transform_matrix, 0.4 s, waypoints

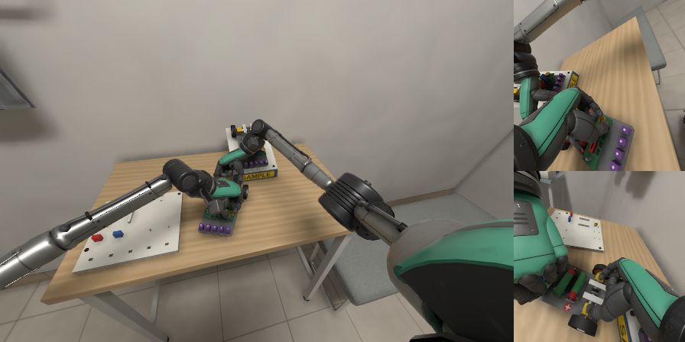R 582 -149 901, -29 17 -94, 51 86 0, 36, tips 16 12 124, 15 83 126, 6 43 75, -10 40 66, -21 39 59. L 463 -121 898, 0 0 -100, -31 95 0, 4, tips 20 -34 123, 16 -62 125, 7 -44 65, -10 -41 57, -22 -41 52. Base. Head -24 34. Camera 117 -36 1346, 70 -34 -63, -41 -91 4
right matrix: -0.810 0.512 -0.287 0.582 0.481 0.859 0.174 -0.149 0.336 0.003 -0.942 0.901; gripper: 0.036; thumb: 0.016 0.012 0.124; index: 0.015 0.083 0.126; middle: 0.006 0.043 0.075; ring: -0.010 0.040 0.066; little: -0.021 0.039 0.059
left matrix: -0.952 -0.306 -0.001 0.463 -0.306 0.952 -0.005 -0.121 0.002 -0.004 -1.000 0.898; gripper: 0.004; thumb: 0.020 -0.034 0.123; index: 0.016 -0.062 0.125; middle: 0.007 -0.044 0.065; ring: -0.010 -0.041 0.057; little: -0.022 -0.041 0.052
base: 0.000 0.000 0.000
head: -0.419 0.602

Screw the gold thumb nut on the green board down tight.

right matrix: -0.810 0.511 -0.287 0.581 0.479 0.859 0.180 -0.150 0.339 0.009 -0.941 0.892; gripper: 0.035; thumb: 0.012 0.012 0.124; index: 0.015 0.082 0.126; ring: -0.010 0.041 0.066
left matrix: -0.830 -0.557 -0.001 0.465 -0.557 0.830 -0.006 -0.121 0.004 -0.004 -1.000 0.897; gripper: 0.007; thumb: 0.017 -0.031 0.124; index: 0.016 -0.063 0.125; middle: 0.006 -0.044 0.069; ring: -0.010 -0.040 0.062; little: -0.021 -0.040 0.056
head: -0.417 0.601
